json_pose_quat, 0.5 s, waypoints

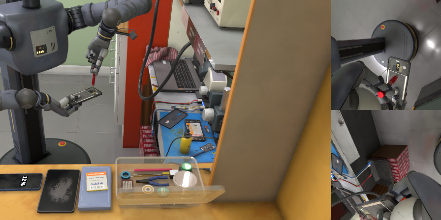R 391 -47 912, 8 99 15, 18 14 -97, 2, tips 15 36 124, 22 53 125, 4 53 126, -12 49 120, -27 49 109. L 424 11 1040, 20 -64 -74, 69 -45 57, 5, tips 14 -35 124, 24 -58 128, 5 -51 125, -10 -43 56, -22 -42 51. Camera 1371 -853 1711, -47 69 -55, 78 61 10
{"right": {"position": [0.391, -0.047, 0.912], "rotation": [0.753, -0.650, -0.031, -0.095], "gripper": 0.002, "thumb": [0.015, 0.036, 0.124], "index": [0.022, 0.053, 0.125], "middle": [0.004, 0.053, 0.126], "ring": [-0.012, 0.049, 0.120], "little": [-0.027, 0.049, 0.109]}, "left": {"position": [0.424, 0.011, 1.040], "rotation": [0.356, 0.850, 0.386, -0.041], "gripper": 0.005, "thumb": [0.014, -0.035, 0.124], "index": [0.024, -0.058, 0.128], "middle": [0.005, -0.051, 0.125], "ring": [-0.010, -0.043, 0.056], "little": [-0.022, -0.042, 0.051]}}

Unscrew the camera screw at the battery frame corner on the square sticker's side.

{"right": {"position": [0.390, -0.047, 0.911], "rotation": [0.753, -0.650, -0.032, -0.095], "gripper": 0.000, "thumb": [0.019, 0.065, 0.111], "index": [0.019, 0.031, 0.114], "middle": [0.003, 0.050, 0.124], "ring": [-0.011, 0.044, 0.117]}, "left": {"position": [0.425, 0.013, 1.042], "rotation": [0.382, 0.840, 0.385, 0.014], "gripper": 0.003, "index": [0.024, -0.063, 0.129], "middle": [0.005, -0.043, 0.121], "ring": [-0.010, -0.044, 0.056], "little": [-0.021, -0.041, 0.051]}}
